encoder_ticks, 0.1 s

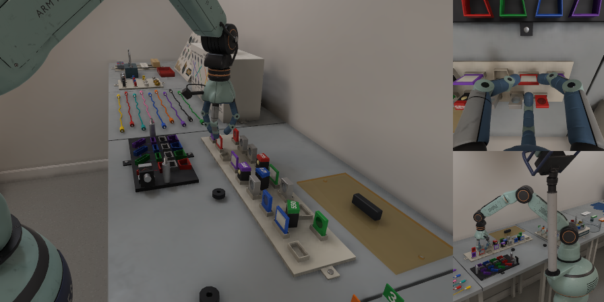R joints -38 41 79 -6 54 -17, 452 366 68, 0 0 -100, 52 86 0, 34, tips 0 -24 146, 22 13 146, -21 13 146. Torso joints 283. Base. Camera 185 -399 393, 32 84 -43, 94 -35 3
1613,2520,2951,1981,2658,1849,34,0,-24,146,22,13,146,-21,13,146,283,0,0,2048

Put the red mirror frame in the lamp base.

1614,2532,2953,1980,2644,1850,25,0,-19,146,18,11,146,-17,10,146,283,0,0,2048
